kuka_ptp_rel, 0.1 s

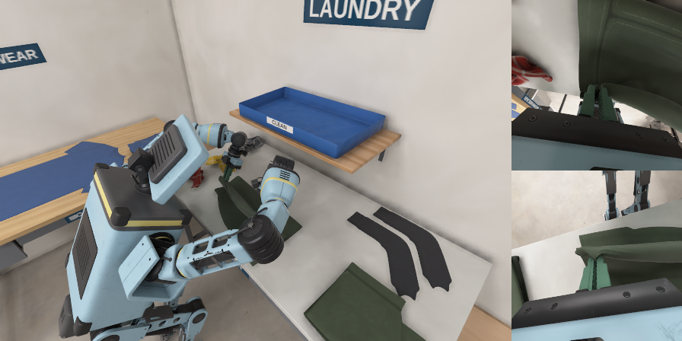R joints 160 42 -115 90 -45 109 -134, 460 -263 161, -45 1 -89, 0 100 1, 3. L joints 149 16 -117 71 140 -101 47, 517 113 95, -49 1 -87, 0 -100 0, 9. Torso joints 275. Base. Camera 73 -795 860, 46 66 -59, 80 -60 -6

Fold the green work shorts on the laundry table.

R: PTP_REL {A1 1.08, A2 0.07, A3 0.93, A4 -0.06, A5 -1.95, A6 -0.90, A7 -0.25}
R: GRIP(5.0)
L: PTP_REL {A1 1.11, A2 0.51, A3 0.23, A4 1.21, A5 -1.50, A6 1.62, A7 0.47}
L: GRIP(5.3)
